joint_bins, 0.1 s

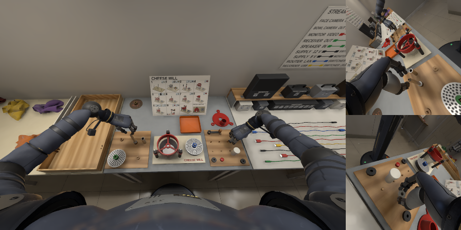R joints 36 48 -54 53 100 -83 -126, 434 -398 902, 1 0 -100, -42 91 0, 17, tips 15 29 124, 24 60 126, 6 63 125, -10 40 62, -21 39 56. L joints 26 55 -40 97 92 -68 -68, 441 251 1016, 0 0 -100, -4 100 0, 22, tips 15 -29 124, 23 -65 126, 6 -65 126, -10 -40 66, -22 -39 60. Torso joints 923. Base. Head 0 54. Camera 124 0 1624, 58 0 -81, 0 -100 0

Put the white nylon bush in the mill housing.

126 132 128 150 125 132 146 4 128 128 128 128 128 128 128 128 128 128 128 127 128 128 128 128 128 128 127 128 128 128 57 128 128 128 128 128 128 128 128 128 128 128 128 128 128 128 128 128 128 128 128 128
